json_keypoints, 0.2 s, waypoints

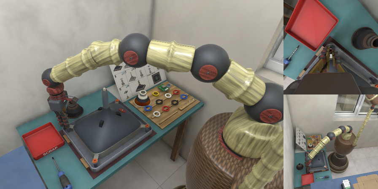R 779 289 73, 0 0 -100, 52 -85 0, 7. Base. Camera 81 609 834, 45 -63 -63, -79 -61 5
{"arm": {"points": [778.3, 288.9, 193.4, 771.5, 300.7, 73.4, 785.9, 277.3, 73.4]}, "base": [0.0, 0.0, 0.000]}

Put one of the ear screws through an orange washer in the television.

{"arm": {"points": [779.2, 286.1, 189.3, 779.6, 296.7, 69.3, 780.3, 276.7, 69.2]}, "base": [0.3, 0.0, 0.000]}
